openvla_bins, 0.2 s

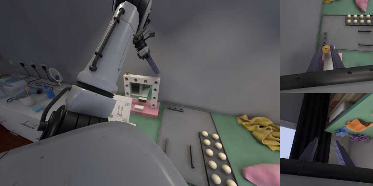R 545 376 33, 87 43 26, 2 -54 84, 56. L 110 -144 633, 57 72 40, -11 55 -83, 27. Base. Head 65 33. Camera 567, 0 -84 -55

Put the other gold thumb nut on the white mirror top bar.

128 128 128 128 128 128 111 128 128 128 128 129 128 1 128 128 128 128 128
